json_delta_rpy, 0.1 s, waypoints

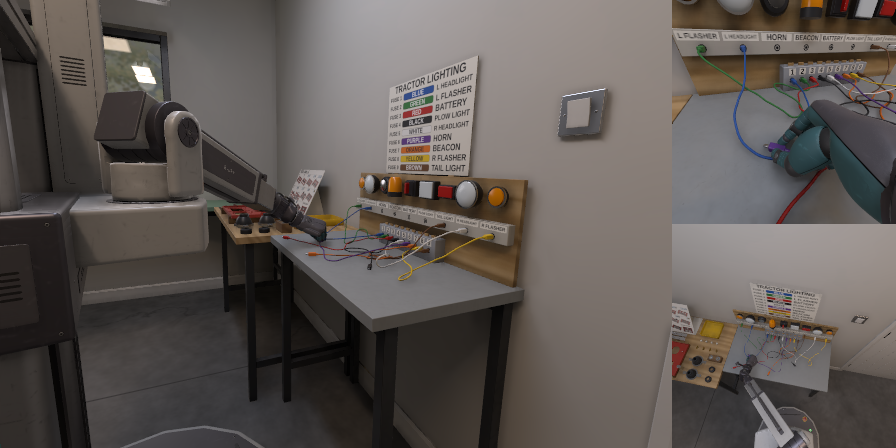R 655 345 794, 51 36 -78, 68 -73 11, 0, tips 17 39 122, 17 60 122, 7 32 70, -8 29 64, -17 32 56. Base. Camera -27 -760 1074, 56 81 -17, 83 -56 2

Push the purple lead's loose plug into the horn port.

{"arm": {"position": {"x": -11.1, "y": -9.9, "z": 10.1}, "rotation": {"roll": -0.1, "pitch": 0.0, "yaw": 0.0}, "thumb": {"thumb_x": 0.0, "thumb_y": 16.0, "thumb_z": -7.0}, "index": {"index_x": 1.6, "index_y": -16.0, "index_z": -4.9}, "middle": {"middle_x": 0.3, "middle_y": 0.1, "middle_z": 0.3}, "ring": {"ring_x": -0.5, "ring_y": 0.4, "ring_z": -1.4}, "little": {"little_x": 0.6, "little_y": 0.0, "little_z": 0.8}}, "base": {"forward": 0.1, "left": -0.4, "turn_left": 0.0}}
